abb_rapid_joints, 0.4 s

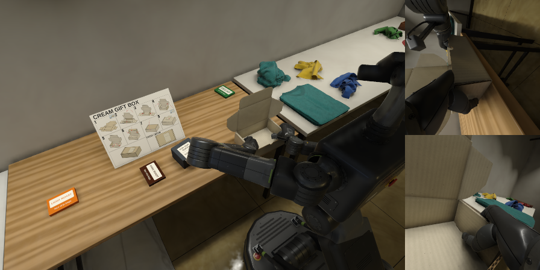R joints 10 22 -49 111 -49 -91 103, 441 -181 21, 59 -12 -80, 51 -71 48, 2, tips 26 30 123, 20 52 126, 4 43 123, -13 47 122, -27 49 109. L joints 89 34 -131 114 -12 -32 46, 444 56 24, 68 1 -74, 0 100 1, 6, tips 14 -36 124, 21 -56 125, 4 -57 124, -13 -57 122, -27 -57 109. Torso joints 297. Base. Camera -122 620 943, 61 -33 -72, -52 -85 -4
T_ROB_R: MoveAbsJ [10.3,21.6,-49.1,111.1,-49.0,-90.6,102.7], vmax, fine, tool0;
T_ROB_R: g_MoveTo 2.2;
T_ROB_R: Set_thumb [25.5,30.2,123.0];
T_ROB_R: Set_index [20.3,52.0,126.1];
T_ROB_R: Set_middle [4.4,42.9,123.2];
T_ROB_R: Set_ring [-12.7,47.3,121.8];
T_ROB_R: Set_little [-27.3,49.0,109.3];
T_ROB_L: MoveAbsJ [88.9,34.4,-131.0,113.8,-12.0,-32.4,46.4], vmax, fine, tool0;
T_ROB_L: g_MoveTo 5.7;
T_ROB_L: Set_thumb [14.0,-35.6,123.9];
T_ROB_L: Set_index [21.0,-55.7,124.6];
T_ROB_L: Set_middle [4.3,-57.1,124.3];
T_ROB_L: Set_ring [-12.7,-57.3,121.7];
T_ROB_L: Set_little [-27.1,-57.1,109.5];
Set_torso [296.6];
Set_base [0.0,0.0,0.0];

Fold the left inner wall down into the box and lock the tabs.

T_ROB_R: MoveAbsJ [15.8,15.1,-50.5,102.6,-48.9,-87.8,101.5], vmax, fine, tool0;
T_ROB_R: g_MoveTo 0.0;
T_ROB_R: Set_thumb [16.4,35.4,121.9];
T_ROB_R: Set_index [19.9,41.5,122.9];
T_ROB_R: Set_ring [-12.7,47.2,121.7];
T_ROB_R: Set_little [-27.2,49.0,109.3];
T_ROB_L: MoveAbsJ [87.9,40.6,-129.0,109.8,-13.8,-25.1,45.1], vmax, fine, tool0;
T_ROB_L: g_MoveTo 0.0;
T_ROB_L: Set_thumb [14.4,-46.5,120.3];
T_ROB_L: Set_index [20.7,-51.6,123.0];
T_ROB_L: Set_middle [4.4,-56.4,123.8];
T_ROB_L: Set_ring [-12.5,-55.7,120.7];
T_ROB_L: Set_little [-27.2,-56.7,109.4];
Set_base [0.0,0.2,0.0];
